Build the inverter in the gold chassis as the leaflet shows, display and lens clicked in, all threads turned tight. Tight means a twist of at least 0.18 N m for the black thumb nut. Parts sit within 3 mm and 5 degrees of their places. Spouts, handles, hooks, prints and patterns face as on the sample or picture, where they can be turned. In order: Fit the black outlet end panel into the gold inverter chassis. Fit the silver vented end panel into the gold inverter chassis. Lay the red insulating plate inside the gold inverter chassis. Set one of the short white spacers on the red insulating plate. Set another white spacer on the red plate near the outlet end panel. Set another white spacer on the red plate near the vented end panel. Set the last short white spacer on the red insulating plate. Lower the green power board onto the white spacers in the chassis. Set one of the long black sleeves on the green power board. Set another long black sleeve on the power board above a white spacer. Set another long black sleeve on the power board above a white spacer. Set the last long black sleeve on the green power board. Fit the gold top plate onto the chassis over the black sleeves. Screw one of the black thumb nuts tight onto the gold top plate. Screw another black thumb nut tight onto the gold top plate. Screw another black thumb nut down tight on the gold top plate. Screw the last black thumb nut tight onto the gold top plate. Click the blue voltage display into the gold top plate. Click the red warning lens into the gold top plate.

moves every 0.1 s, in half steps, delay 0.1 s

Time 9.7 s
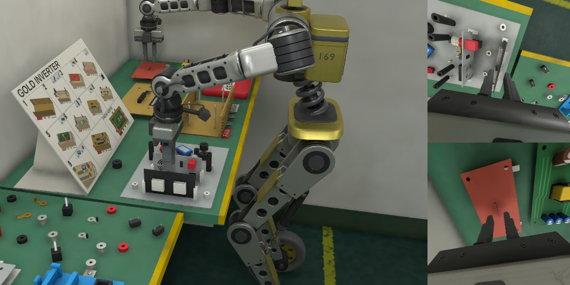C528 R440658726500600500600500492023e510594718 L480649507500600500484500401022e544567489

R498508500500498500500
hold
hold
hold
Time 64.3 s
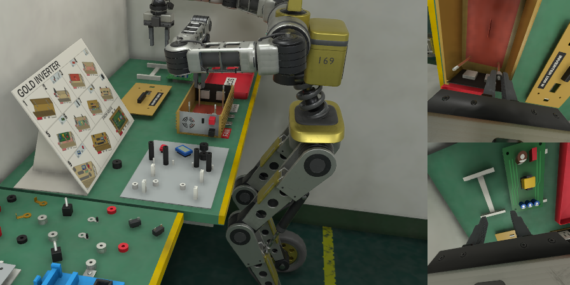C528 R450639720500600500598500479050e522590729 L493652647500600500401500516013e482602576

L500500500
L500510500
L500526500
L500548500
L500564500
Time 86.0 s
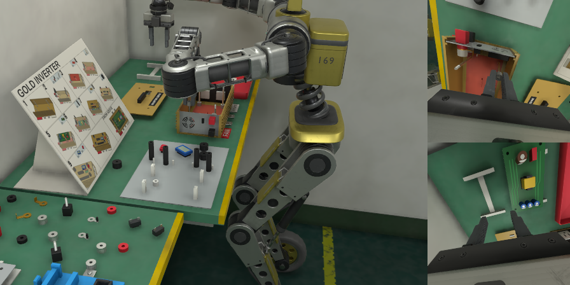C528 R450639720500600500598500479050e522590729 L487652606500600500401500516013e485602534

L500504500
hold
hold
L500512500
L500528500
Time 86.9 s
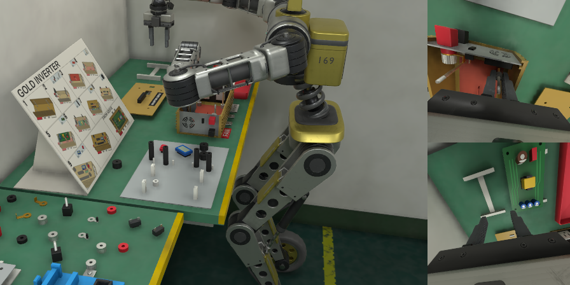C528 R450639720500600500598500479050e522590729 L487665606500600499401500516013e486608534

L500528500
L500518500
L500510500
hold
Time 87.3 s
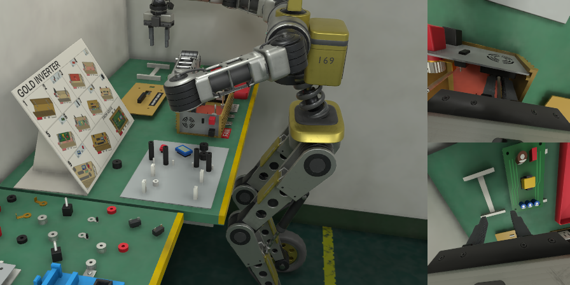C528 R450639720500600500598500479050e522590729 L487669606500600500401500516013e487611534

hold
L500500500500498500510
L500500500500498500505
hold
hold
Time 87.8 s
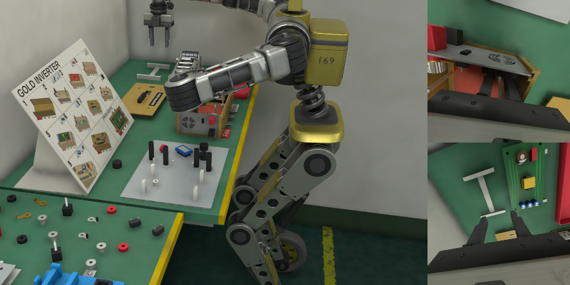C528 R450639720500600500598500479050e522590729 L487669606500600499401500515018e487611534

L498490500
L500474500
L500450500
L500426500
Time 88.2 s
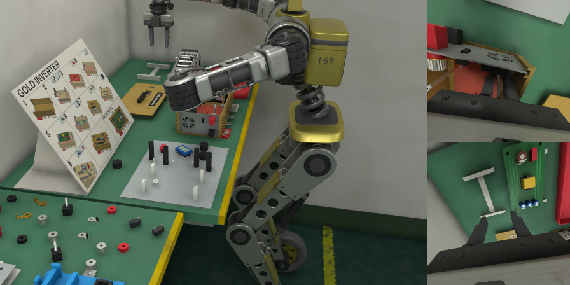C528 R450639720500600500598500479050e522590729 L487666606500600500401500515018e486608534

L500410500e490450499
L500408500
L499424492500500500517
L498452480
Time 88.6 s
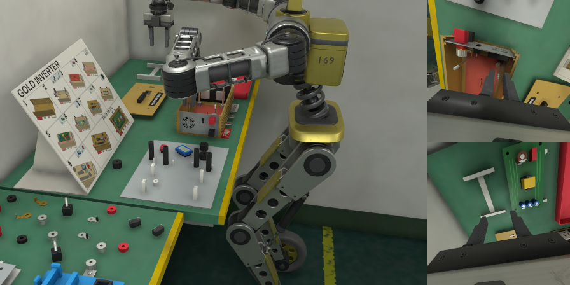C528 R450639720500600500598500479050e522590729 L487647606500600500401500515018e485598534

L491480455
L485502425
L480514400
L479520386
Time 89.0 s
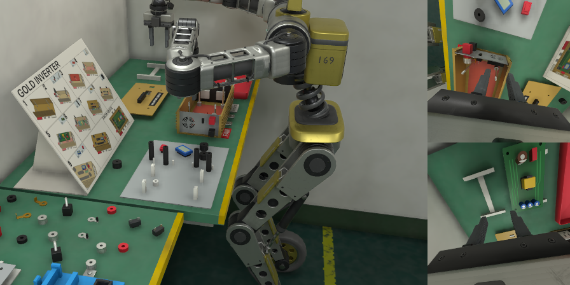C528 R450639720500600500598500479050e522590729 L484643594500600500401500516035e492598519

L478520380
L476520378
L476520378
L476520378
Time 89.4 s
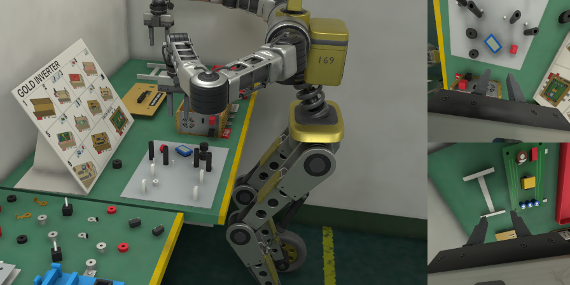C528 R450639720500600500598500479050e522590729 L479648567500600500401500516035e510598499

L476520380
L476520380
L476520378
L478520380
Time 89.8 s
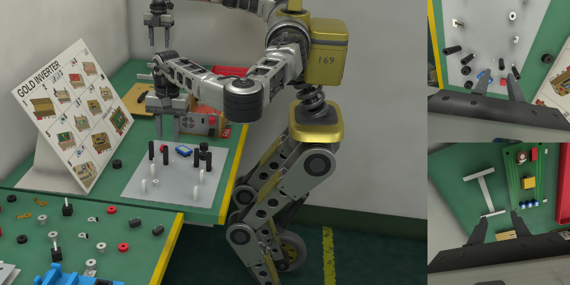C528 R450639720500600500598500479050e522590729 L474652541500600500401500515035e528595490

L482526395
L485534419
L490540449
L495540476
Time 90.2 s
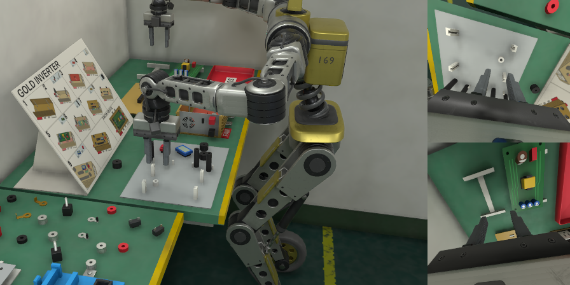C528 R450639720500600500598500479050e522590729 L470658520500600500401500515035e534595488

L497532492
hold
L500504500
L500502502
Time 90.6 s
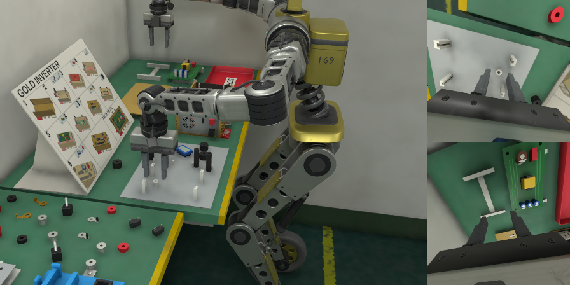C528 R450639720500600500598500479050e522590729 L470664518500600500401500516035e534595488

hold
hold
hold
L500510500
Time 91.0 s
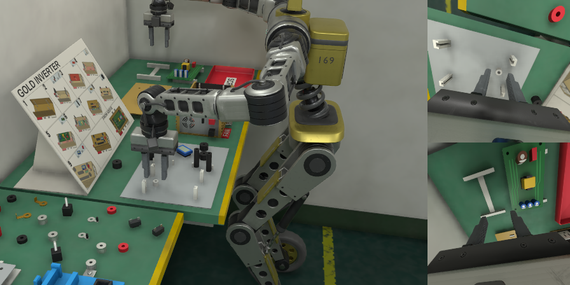C528 R450639720500600500598500479050e522590729 L470664518500600500401500516035e534595488

L500520500
L500526500
L500524500
L500514500
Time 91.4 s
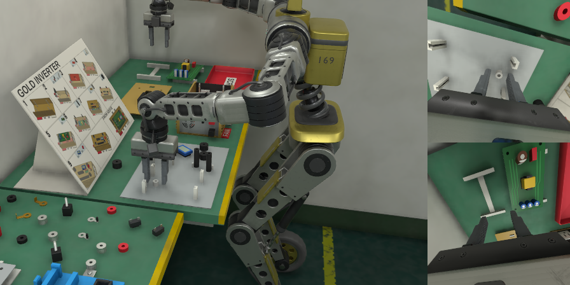C528 R450639720500600500598500479050e522590729 L470669518500600500401500516035e533596488

hold
hold
L500500500502500500465
hold
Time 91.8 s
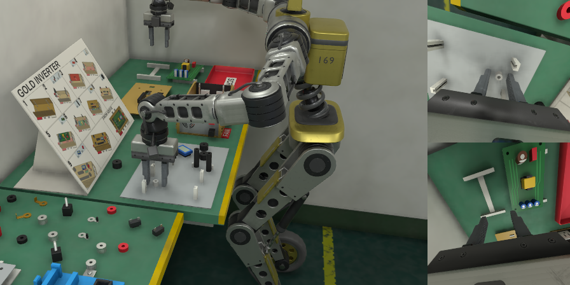C528 R450639720500600500598500479050e522590729 L470670518500600500401500515014e533596488

hold
hold
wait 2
L500484500
L500464502
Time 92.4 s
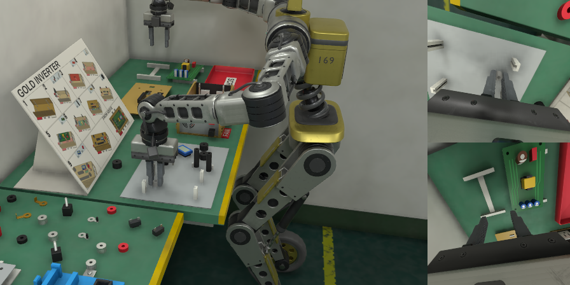C528 R450639720500600500598500479050e522590729 L470667518500600501401500516014e533596488

L503442506
L506430513
L517442538
L530462565
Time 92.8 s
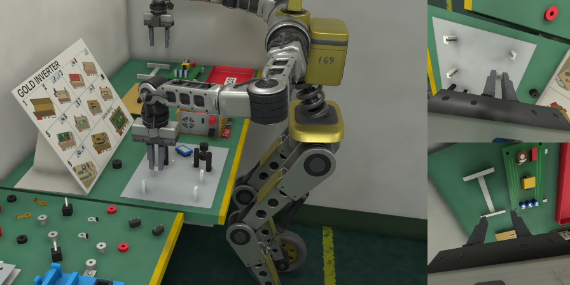C528 R450639720500600500598500479050e522590729 L472655522500600500401500515014e535594488

L541474590
L547478607e467500508
L552478615
L552478615
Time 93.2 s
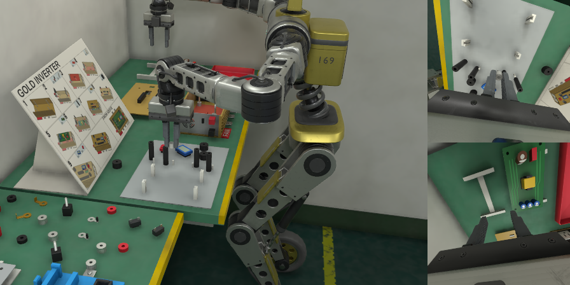C528 R450639720500600500598500479050e522590729 L481650544499600500401499516014e528594490

L552480615
L552480615
L552478615e403506564
L552478615e397500580
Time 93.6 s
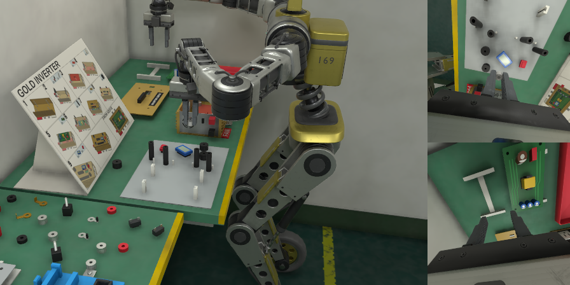C528 R450639720500600500598500479050e522590729 L493645569499600500401499516014e510597500

L551478613e397498599
L551478613e403498614
L546480605e418494622
L541486592e439492612
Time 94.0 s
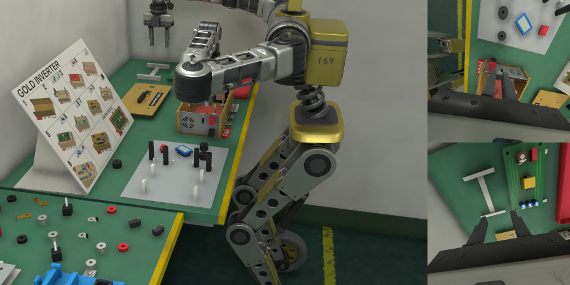C528 R450639720500600500598500479050e522590729 L505640596499600500401499516014e489596524

L529500563
L516514534
L506528513
L500534504
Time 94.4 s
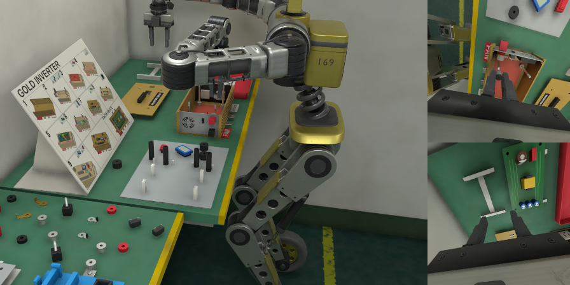C528 R450639720500600500598500479050e522591729 L508643603500600500401500515014e484597535

L500524500500502500500
L500510500
hold
hold
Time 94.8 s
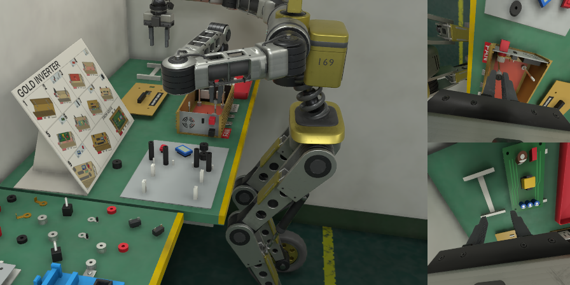C528 R450639720500600500598500479050e522591729 L508646603500600500401500516014e484599535

hold
L500504498
L498508498
L500514500
L500518500
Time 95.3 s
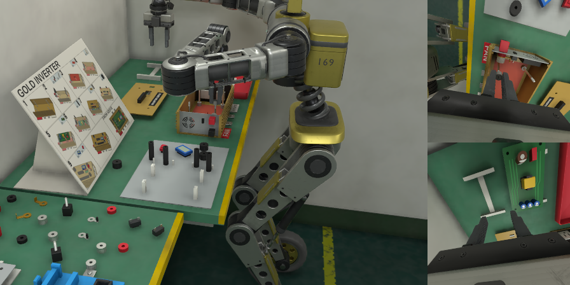C528 R450639720500600500598500479050e522591729 L508648603500600500401500516014e484600535

L500522500
L500522500
L500514500
hold
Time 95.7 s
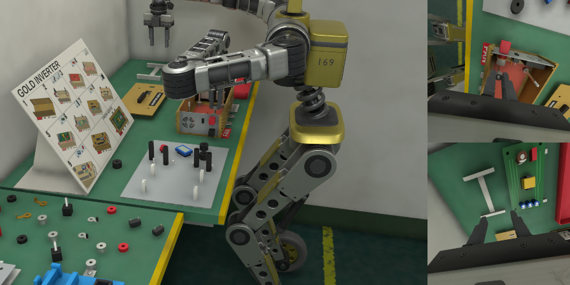C528 R450639720500600500598500479050e522591729 L508652603500600500401500516014e485602534

hold
hold
L500512500
L500526500
L500548500
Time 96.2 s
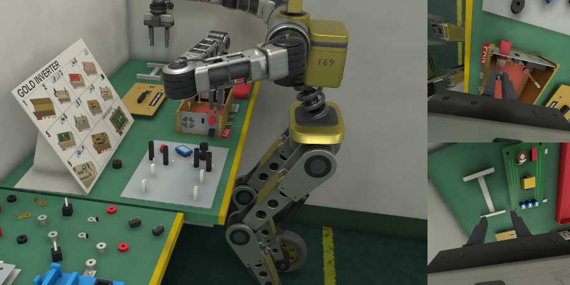C528 R450639720500600500598500479050e522591729 L508654603500600500401500516014e485604534

L500562500
L500558500
L500544500
L500528500
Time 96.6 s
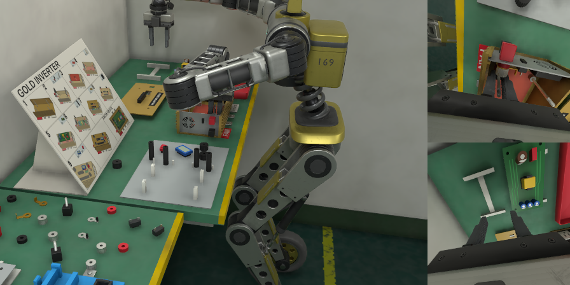C528 R450639720500600500598500479050e522591729 L508667603500600500401500516014e487611534

L500518500
hold
L500502500
hold
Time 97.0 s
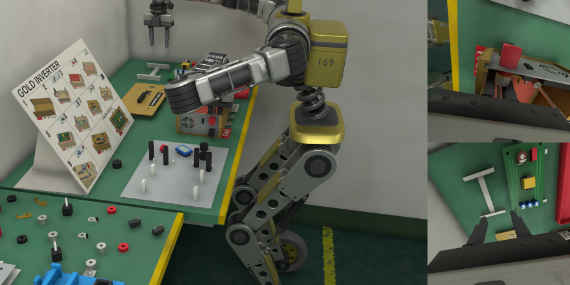C528 R450639720500600500598500479050e522591729 L508669603500600500401500516014e487612533

hold
L500502500500500500510
L500502500500500500505
hold
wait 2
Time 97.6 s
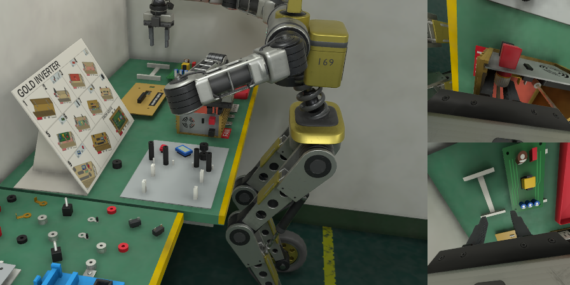C528 R450639720500600500598500479050e522591729 L508669603500600500401500516019e487612533

hold
L500490500
L500474500
L500450500
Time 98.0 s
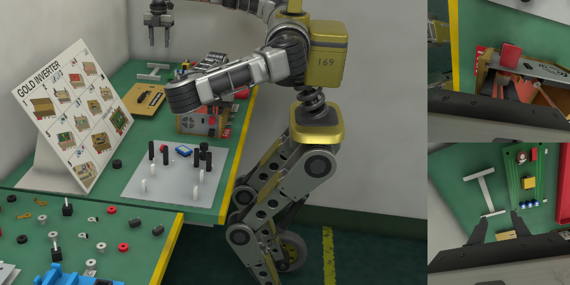C528 R450639720500600500598500479050e522591729 L508667603500600500401500516019e487611534

L500424500
L500408500
L500408500
L495424493500500500510
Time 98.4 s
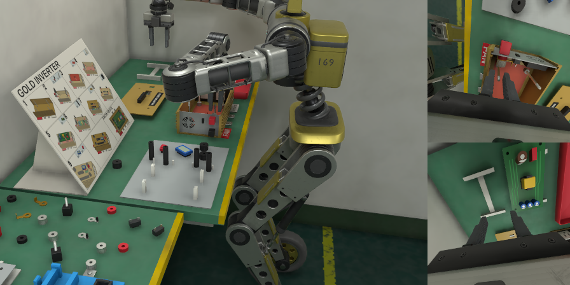C528 R450639720500600500598500479050e522591729 L508648603500600501401500516019e484601535

L489448477
L478470450500502500500
L467482421498504500500
L458486400498504500500
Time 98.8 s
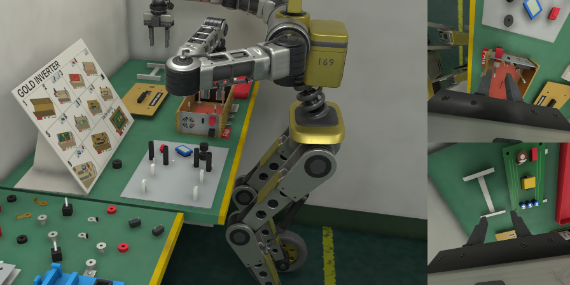C528 R450639720500600500598500479050e522591729 L503640592499600500402499518029e490596522

L453488391500506498500
L450488385500506500500e602486391
L450486385500506500500
L450486385498506500500
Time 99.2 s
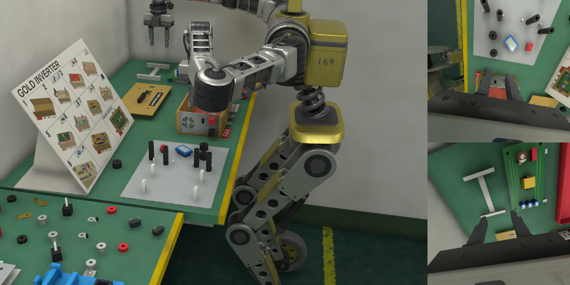C528 R450639720500600500598500479050e522590729 L493637568500600501402500522029e511594499

L450488385498506500500
L456490396
L466496417498504502500
L475508444498504502500
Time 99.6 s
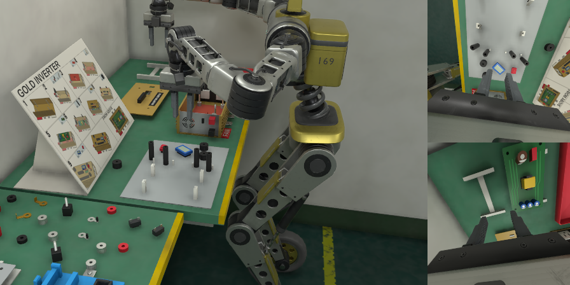C528 R450639720500600500598500479050e522590729 L484635546500600500403500525029e528593490

L487522471
L495524491
L498514498
hold
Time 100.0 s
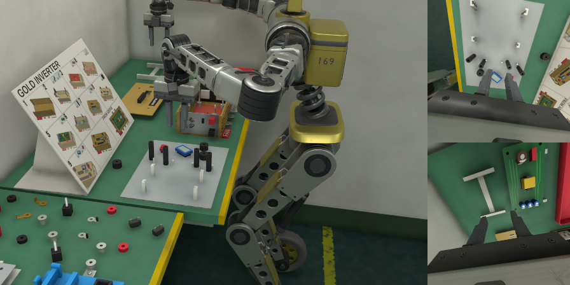C528 R450639720500600500598500479050e522590729 L482639542499600500403499526029e530593489

hold
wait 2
B496500500
B483500500
L502500500 B467500500
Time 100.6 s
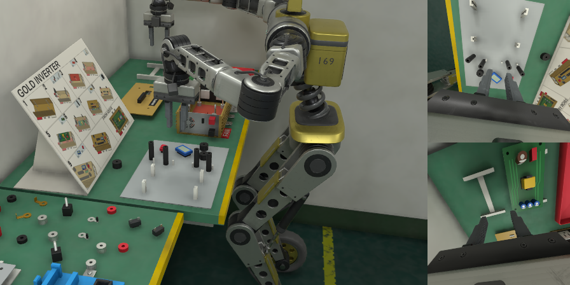C528 R451639720500600500598500479050e525590729 L483639542500600500403500526029e533593489

L506498499500500500500 B455500501
B452500501
B458500501
B472500500
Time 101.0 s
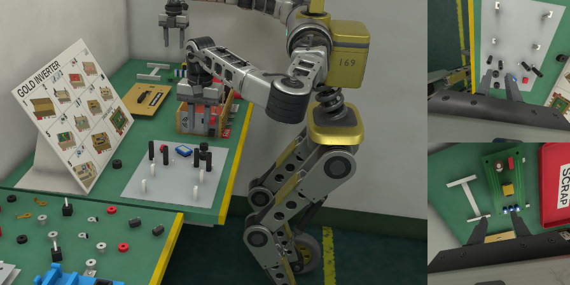C528 R472639717500600500598500479050e544590726 L504639539500600500403500526029e552593486

hold
hold
R496506502 B500500500
R501514508
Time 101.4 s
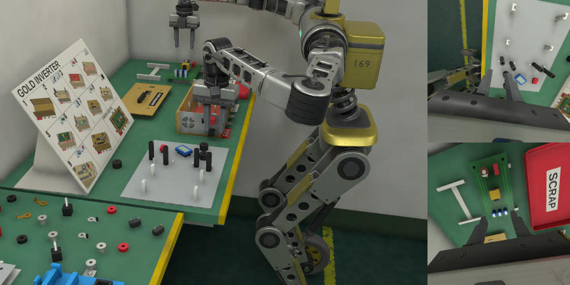C528 R475639717500600500598500479050e547590726 L506639539500600500403500526029e555593486

R506526519
R504552534
R505570542
R506560534
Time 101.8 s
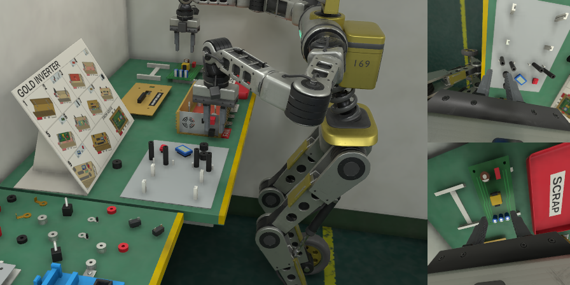C528 R476648722500600500598500479050e548595727 L507639539500600500403500526029e555593486

R504542518500500500500
R500522504
R500508500
R500502500
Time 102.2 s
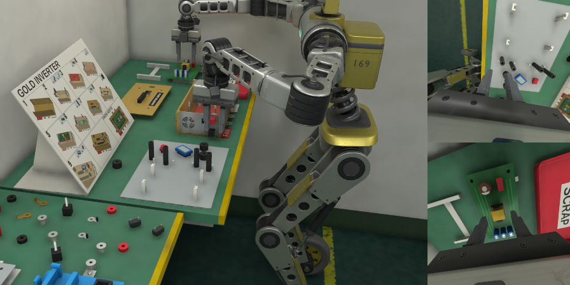C528 R477655725500600500598500479050e549597727 L507639539500600500403500526029e555593486

hold
hold
hold
R498514500
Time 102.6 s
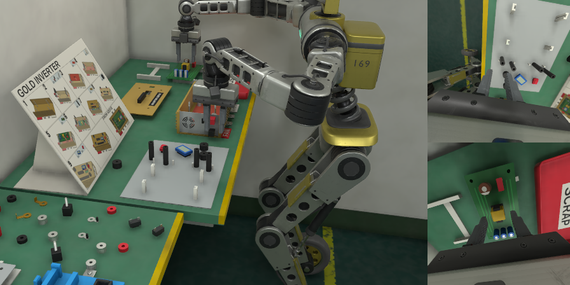C528 R477656725500600500598500479050e549597727 L507639539500600500403500526029e555593486

R496528498
R496536498
R498534500
R500520500
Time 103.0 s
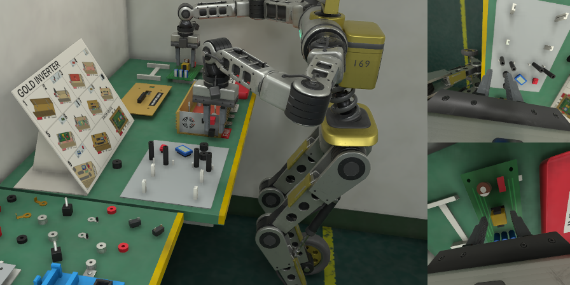C528 R476662725500600500598500479050e548600726 L507639539500600500403500526029e555593486

hold
hold
R500500500500500500460
R500500500500500500460
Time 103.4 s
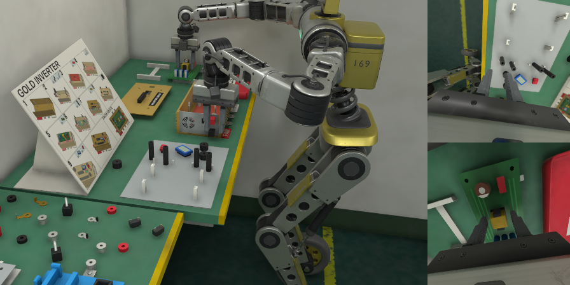C528 R476663725500600500598500479029e548600726 L507639539500600500403500526029e555593486

R500500500500500500465
hold
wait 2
R500484500
R500466498
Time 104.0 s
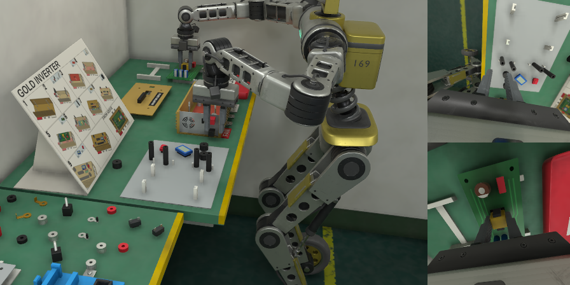C528 R476662725500600500598500479029e548600726 L507639539500600500403500526029e555593486

R501450494e505472506
R504444483e505472506
R511452458
R518468429
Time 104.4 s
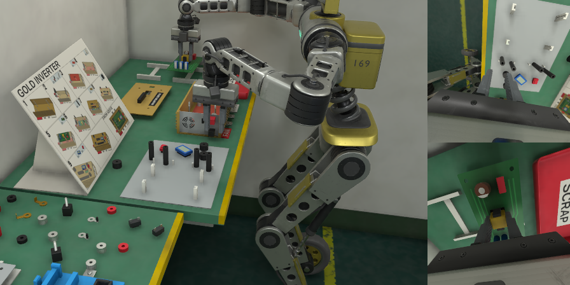C528 R477652721500600500598500479029e549595728 L507639539500600500403500526029e555593486

R523472405500498500500
R528470390
R529470384e489488493
R529470384500498498500e480486486
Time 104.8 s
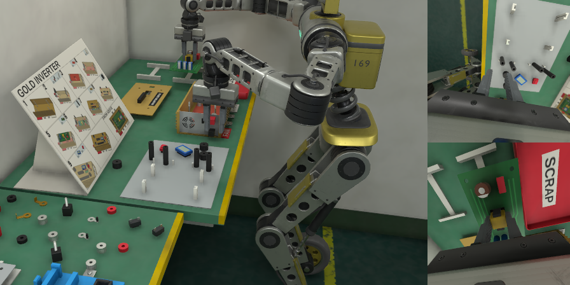C528 R484645695500600500598500480029e549593728 L507639539500600500403500526029e555593486

R529472382e471488479
R529476382498498500500e467492474
R529482382498498500500e462494466
R529486382e457494461
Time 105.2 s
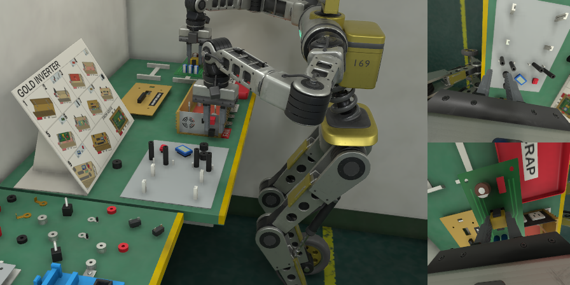C528 R489641672500600500598500481029e542591722 L507639539500600500403500526029e555593486

R529486382500498500500e450494447
R529486380e449492441
R531488382498498498500e450490435
R529486384
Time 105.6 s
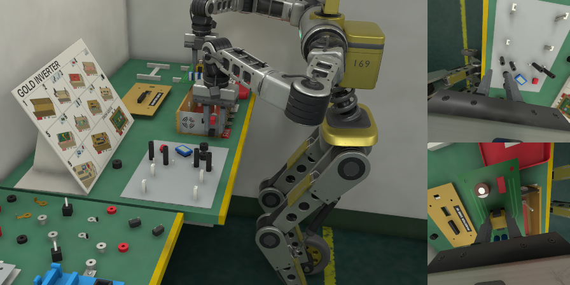C528 R497638643500600500598500483029e531589709 L507639539500600500403500526029e555593486

R526488394500498500500
R522492409
R515506438
R508518467
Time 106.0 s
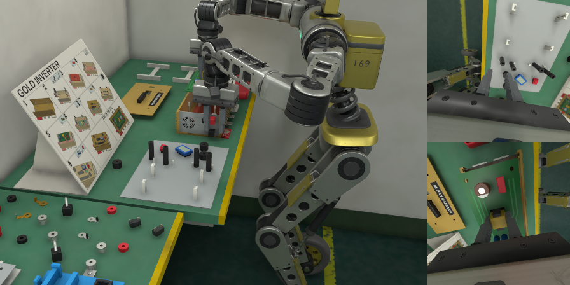C528 R501637627500600500599500483029e523589695 L507639539500600500403500526029e555593486

R503530488
R502532498
R500522500
hold
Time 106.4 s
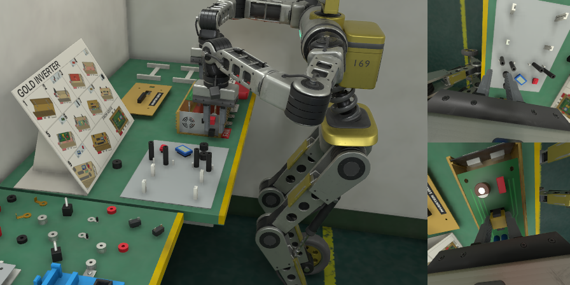C528 R501643625500600500599500483029e523592694 L507639539500600500403500526029e555593486

R500500502
hold
R500500500
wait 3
R502504500500498500500
R502510500
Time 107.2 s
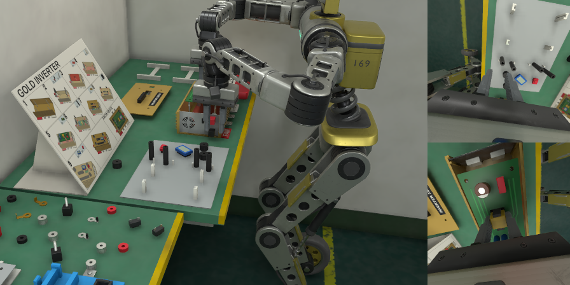C528 R501643625500600500599500483029e523592694 L507639539500600500403500526029e555593486

R502514500
R500518500
R500526500
R500534500
